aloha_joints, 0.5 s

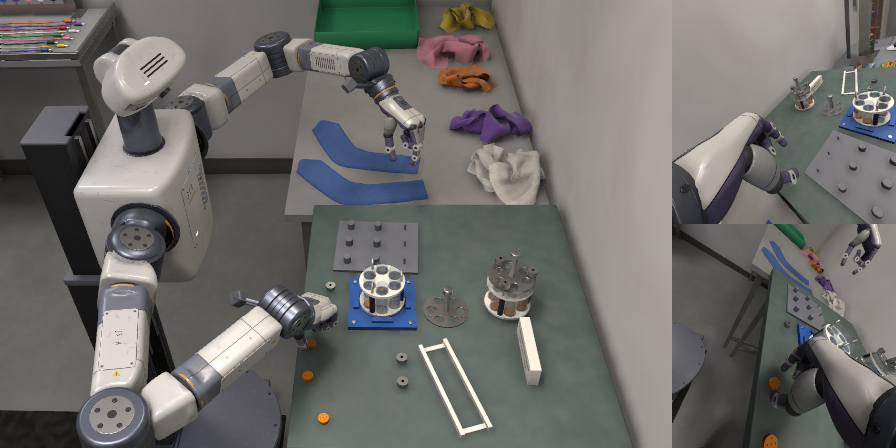R joints 71 82 -77 135 98 -51 -23, 366 -207 34, 1 3 -100, 34 94 4, 21, tips 15 22 125, 15 72 126, 6 44 74, -10 41 66, -22 39 60. L joints 94 63 -80 106 101 -53 13, 559 187 182, 0 -31 -95, -82 54 -17, 23, tips 15 -21 124, 15 -74 126, 7 -43 74, -10 -40 66, -22 -39 60. Torso joints 618. Camera 495 -1082 1069, -6 76 -65, 100 4 -4
[1.646, 1.092, -1.403, 1.845, 1.756, -0.933, 0.233, 0.24, 0.015, -0.021, 0.124, 0.015, -0.074, 0.126, 0.007, -0.043, 0.074, -0.010, -0.040, 0.066, -0.022, -0.039, 0.060, 1.233, 1.436, -1.342, 2.360, 1.709, -0.884, -0.399, 0.22, 0.015, 0.022, 0.125, 0.015, 0.072, 0.126, 0.006, 0.044, 0.074, -0.010, 0.041, 0.066, -0.022, 0.039, 0.060, 0.618]

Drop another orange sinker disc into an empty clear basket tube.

[1.646, 1.091, -1.403, 1.844, 1.756, -0.933, 0.233, 0.24, 0.015, -0.021, 0.124, 0.015, -0.073, 0.126, 0.006, -0.044, 0.074, -0.010, -0.040, 0.066, -0.021, -0.039, 0.060, 1.205, 1.429, -1.359, 2.351, 1.678, -0.857, -0.407, 0.21, 0.015, 0.022, 0.125, 0.014, 0.072, 0.125, 0.006, 0.044, 0.074, -0.010, 0.041, 0.065, -0.021, 0.039, 0.060, 0.618]
